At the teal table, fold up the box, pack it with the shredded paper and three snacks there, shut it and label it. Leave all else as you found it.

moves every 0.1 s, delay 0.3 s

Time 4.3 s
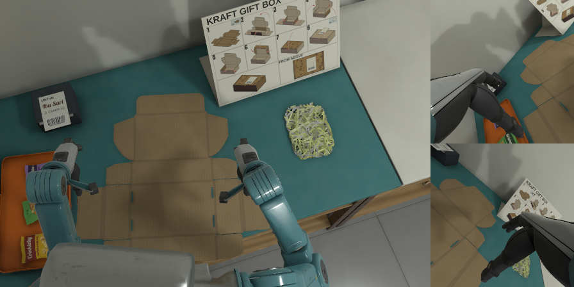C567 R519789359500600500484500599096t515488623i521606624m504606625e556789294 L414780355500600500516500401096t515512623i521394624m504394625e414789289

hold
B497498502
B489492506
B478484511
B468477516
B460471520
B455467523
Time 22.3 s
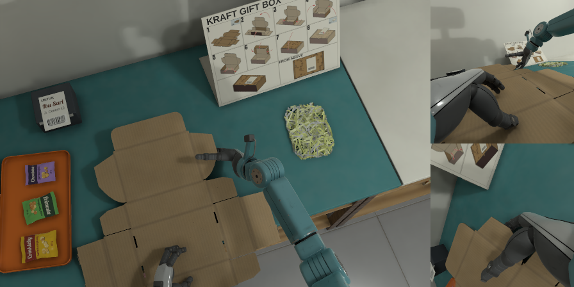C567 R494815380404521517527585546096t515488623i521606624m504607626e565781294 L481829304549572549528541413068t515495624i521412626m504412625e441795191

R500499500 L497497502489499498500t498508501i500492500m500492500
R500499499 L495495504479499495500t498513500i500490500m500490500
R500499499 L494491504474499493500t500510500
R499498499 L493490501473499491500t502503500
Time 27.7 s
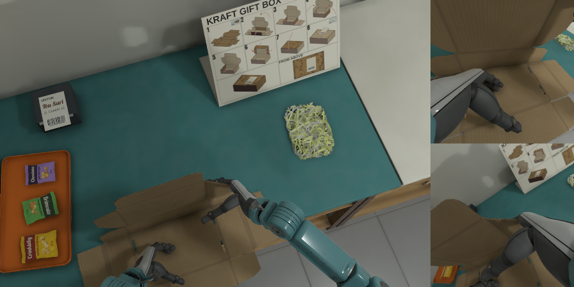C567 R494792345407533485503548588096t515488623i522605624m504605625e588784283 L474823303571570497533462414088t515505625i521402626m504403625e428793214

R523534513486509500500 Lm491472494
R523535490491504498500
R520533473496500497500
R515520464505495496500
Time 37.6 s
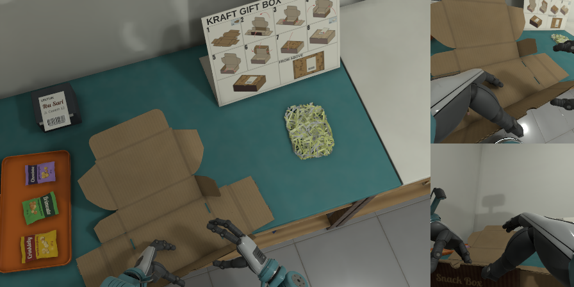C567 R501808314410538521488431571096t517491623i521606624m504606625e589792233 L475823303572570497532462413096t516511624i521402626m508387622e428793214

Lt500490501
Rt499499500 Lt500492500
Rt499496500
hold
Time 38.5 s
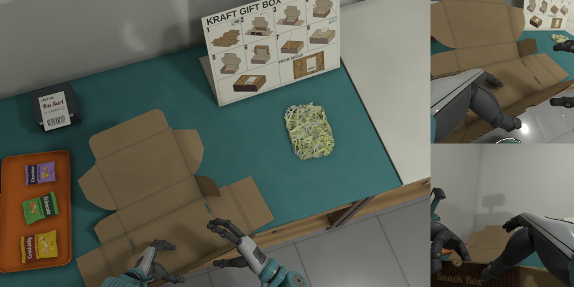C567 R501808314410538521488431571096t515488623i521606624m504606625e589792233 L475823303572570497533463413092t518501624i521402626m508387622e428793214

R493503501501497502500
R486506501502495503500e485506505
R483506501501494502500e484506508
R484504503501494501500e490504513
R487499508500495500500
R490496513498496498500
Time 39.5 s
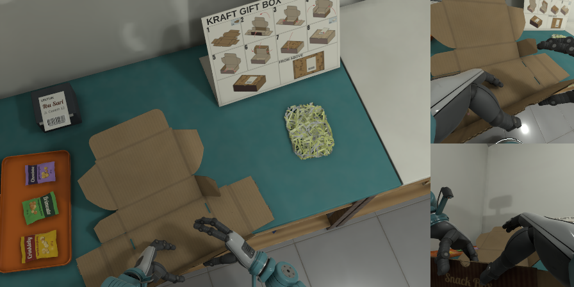C567 R493809316407536511480430569096t515483621i521606624m504606625e586795244 L475823304571570497533463413089t518499624i521402626m508388622e428793214

R499499503500500500500t500512504 Lt500497500
Rt500512504
Rt500511504
R499501502500500500500t499510503 L499501501500500500500
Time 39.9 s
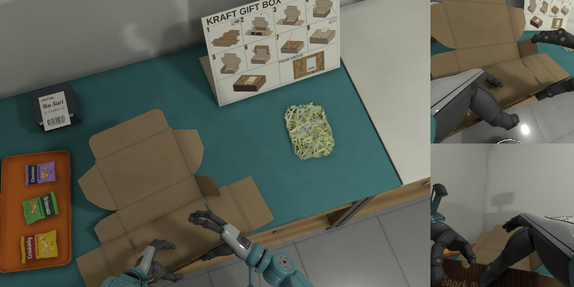C567 R491808319408538509478431569096t515483620i521606624m504606625e587794248 L474823304571570498533463413083t518493623i521402626m508389623e428793214

Rt499509503
L500503501
Rt500504501
R500500500
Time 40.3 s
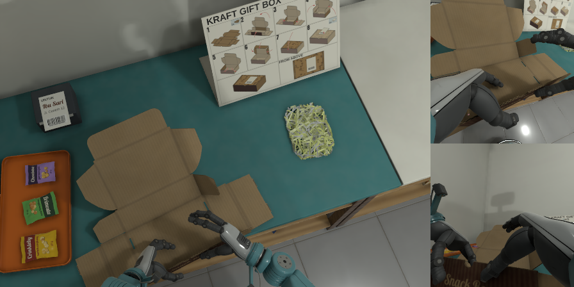C567 R490808319408539508477431569096t515491624i521606624m504606625e587794248 L474822304571571500534466412088t518491623i521402626m503376620e428793213

Rt501502500
hold
Rt501501500
R500500500
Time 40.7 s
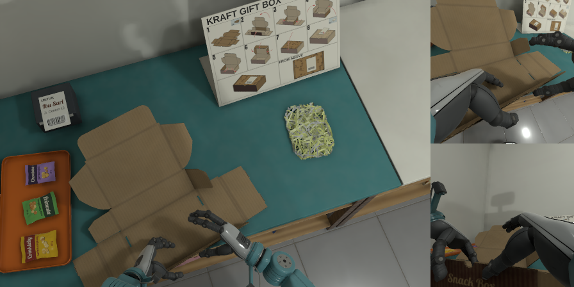C567 R491808319408539508477431569096t514491624i521606624m504606625e587794248 L474822304571571499533466412088t518491623i521402626m503376619e428793214

R501499500t501501500
hold
hold
Rt500502501
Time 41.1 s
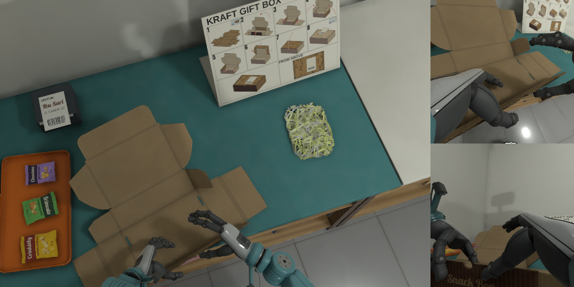C567 R491808319408539508477431569096t515490623i521606624m504606625e587794248 L474822304571571499533466412088t518491623i521402626m503376619e428793214

hold
R499500500499500501500t500503501
hold
R500500501500500500500t500504501
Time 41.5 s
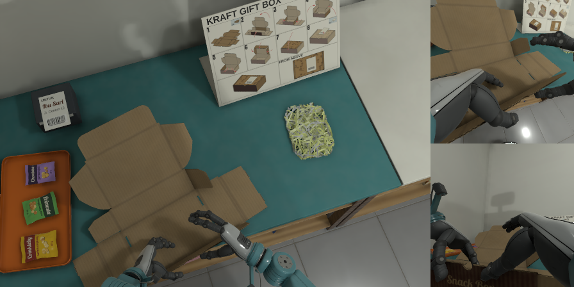C567 R491808319408539508477431569096t516488623i521606624m504606625e587794248 L474822304571571499533466412088t518491623i521402626m502376619e428793214

R500500501t500504501
hold
Rt500505501
hold
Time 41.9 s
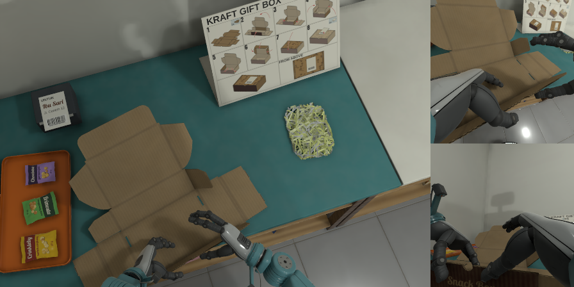C567 R491807319408538508477432569096t515488623i521606624m504606625e587794248 L474822304571571499533466412088t518491623i521402626m503376619e428793214

Rt501505501
Rt501505501
Rt501505501
Rt500504500
Rt500502500
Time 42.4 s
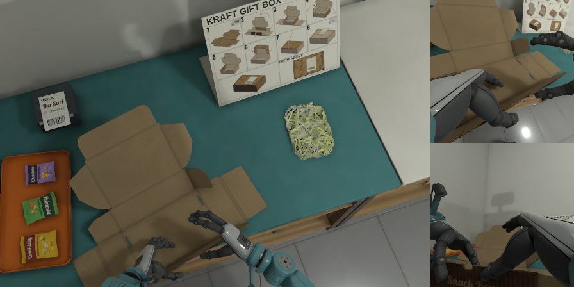C567 R491808319408538508477432569096t515489623i521606624m504606625e587794248 L474822305571571499533466412088t518491623i521402626m503376619e428793214

hold
hold
hold
hold
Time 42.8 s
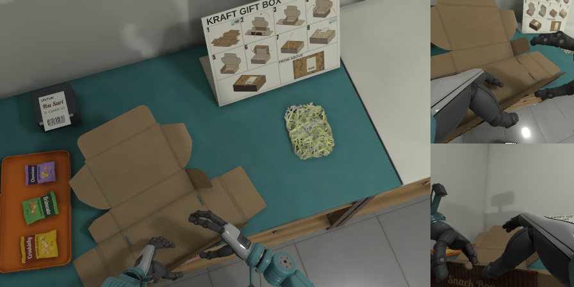C567 R491807319408538508477431569096t516490623i521606624m504606625e587794248 L474822305571571499533466412088t518491623i521402626m503375619e428793214

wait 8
Rt499503500
hold
hold
L500506499t497506501i500504500m502524506
L501507499m502529506
L503507499i500504500m501529506
L504505499i500504500m499516502
L503504500
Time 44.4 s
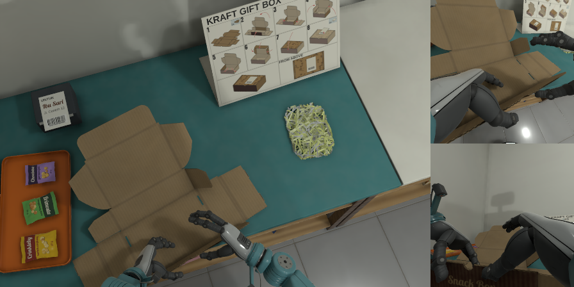C567 R491808319408538508477432569096t515491622i521606624m504606625e587794248 L474823305571571499534465412083t516496624i521405626m505391623e428793214

L503505500m499505500
L503506500m499504500
L504506499
Rt501502501 L504506499m498502501
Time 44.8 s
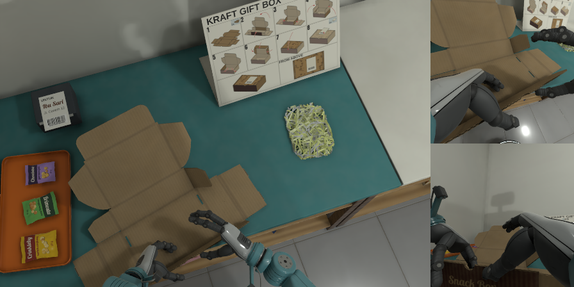C567 R491808319408538508477432569096t515491622i521606624m504606625e587794248 L475824305571570499534464413075t515497624i521408626m505406625e429793214

L505507499
Rt501502501 Lm497500502
L505507498m497498502
L505508498m497497502
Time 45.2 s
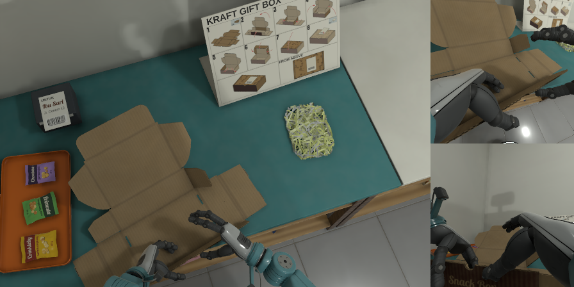C567 R491807319408538508477432569096t515490622i521606624m504606625e587794248 L476825305571571499534465413072t515497624i521409626m505412624e430793214

Rt502502500 L506508498m497495502
Lm497494502
L506508497m497492502
Lm497491502
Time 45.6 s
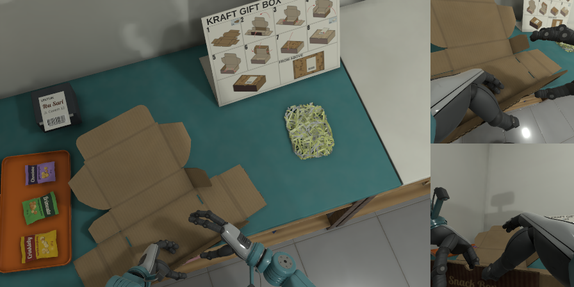C567 R491807319408538508477432569096t515490623i521606624m504606625e587794248 L476825306571571500534466412071t515497624i521409626m505414624e430794215

L506509498m497490502
Lm497489502
Lm497488502
Lm497487502
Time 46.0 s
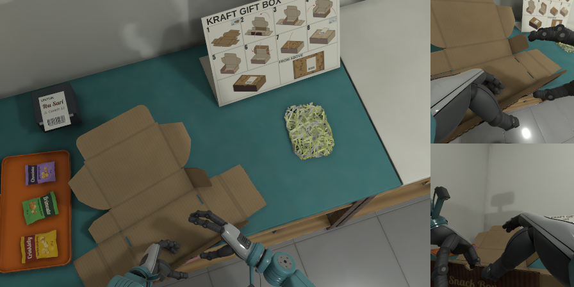C567 R491807319408538508477431569096t516491622i521606624m504606625e587794248 L477825306571571500534466412071t515497624i521409626m504414624e431794215

Lm497486502
Lm497485502
Rt500502500 L503508497m496484502
Lm496483502
Rt500501501 L502508497
Rt500501501 L502507498m496483501
